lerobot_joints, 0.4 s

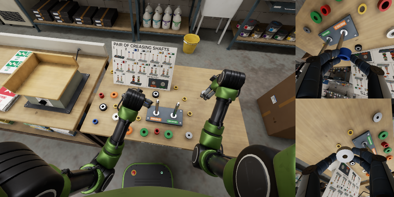R joints 18 10 123 -3 -92 -157, 522 -336 228, 11 19 -98, -80 60 3, 35, tips 0 -27 145, 12 25 146, -12 25 146. L joints -30 0 128 -25 -93 -102, 477 5 215, 27 -44 -86, 70 70 -14, 21, tips 0 20 144, 12 -19 146, -12 -17 146. Torso joints 706. Base. Head 0 58. Camera 101 -1 857, 52 0 -85, 0 -100 0
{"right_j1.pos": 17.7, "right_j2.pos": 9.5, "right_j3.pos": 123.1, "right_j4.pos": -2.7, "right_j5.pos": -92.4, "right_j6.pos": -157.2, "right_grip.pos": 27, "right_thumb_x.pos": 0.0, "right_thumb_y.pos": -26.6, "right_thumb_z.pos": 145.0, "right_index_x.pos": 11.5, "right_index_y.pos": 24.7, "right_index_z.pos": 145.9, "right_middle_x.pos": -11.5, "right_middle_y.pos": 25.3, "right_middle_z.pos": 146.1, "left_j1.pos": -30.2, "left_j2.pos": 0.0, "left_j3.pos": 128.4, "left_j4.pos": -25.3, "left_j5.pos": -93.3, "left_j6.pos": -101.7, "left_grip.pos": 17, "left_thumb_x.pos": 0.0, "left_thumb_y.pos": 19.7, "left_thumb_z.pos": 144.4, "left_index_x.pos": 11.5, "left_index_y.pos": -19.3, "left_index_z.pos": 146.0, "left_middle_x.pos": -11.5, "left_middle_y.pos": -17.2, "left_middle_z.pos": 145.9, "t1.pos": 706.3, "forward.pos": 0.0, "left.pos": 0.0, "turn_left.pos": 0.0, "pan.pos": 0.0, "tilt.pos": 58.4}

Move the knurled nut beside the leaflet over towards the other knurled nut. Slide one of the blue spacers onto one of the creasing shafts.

{"right_j1.pos": 16.6, "right_j2.pos": 1.8, "right_j3.pos": 125.4, "right_j4.pos": -15.5, "right_j5.pos": -89.8, "right_j6.pos": -141.9, "right_grip.pos": 16, "right_thumb_x.pos": 0.0, "right_thumb_y.pos": -6.8, "right_thumb_z.pos": 139.0, "right_index_x.pos": 11.5, "right_index_y.pos": 8.6, "right_index_z.pos": 140.9, "right_middle_x.pos": -11.5, "right_middle_y.pos": 10.0, "right_middle_z.pos": 141.5, "left_j1.pos": -34.9, "left_j2.pos": 8.0, "left_j3.pos": 124.0, "left_j4.pos": -25.3, "left_j5.pos": -96.5, "left_j6.pos": -102.6, "left_grip.pos": 4, "left_thumb_x.pos": 0.0, "left_thumb_y.pos": 6.7, "left_thumb_z.pos": 139.6, "left_index_x.pos": 11.5, "left_index_y.pos": -3.9, "left_index_z.pos": 140.8, "left_middle_x.pos": -11.5, "left_middle_y.pos": -7.2, "left_middle_z.pos": 141.9, "t1.pos": 706.4, "forward.pos": -0.1, "left.pos": 0.0, "turn_left.pos": 0.0, "pan.pos": 0.0, "tilt.pos": 58.4}
